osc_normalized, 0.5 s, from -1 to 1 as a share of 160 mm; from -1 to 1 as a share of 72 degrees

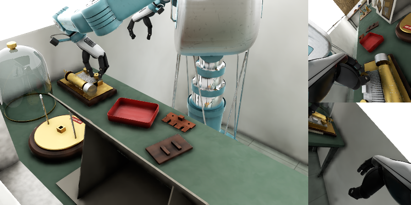R 323 -89 95, 0 0 -100, 100 0 0, 55, tips 15 12 124, 21 82 126, 4 82 125. L 411 229 69, -1 -1 -100, 100 -8 -1, 10, tips 28 -34 123, 25 -63 126, 5 -54 123. Base. Camera -24 1140 617, 19 -80 -57, -98 -22 -1

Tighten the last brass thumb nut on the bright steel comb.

[0.000, 0.000, 0.000, 0.000, 0.000, 0.000, -0.15, 0.000, 0.000, 0.000, 0.000, 0.000, 0.000, 0.000, 0.000, 0.000, -0.001, -0.002, 0.052, 0.000, 0.000, 0.000, 0.74, 0.104, 0.168, 0.069, 0.025, -0.136, 0.048, -0.006, -0.030, 0.016, 0.000, 0.000, 0.000]
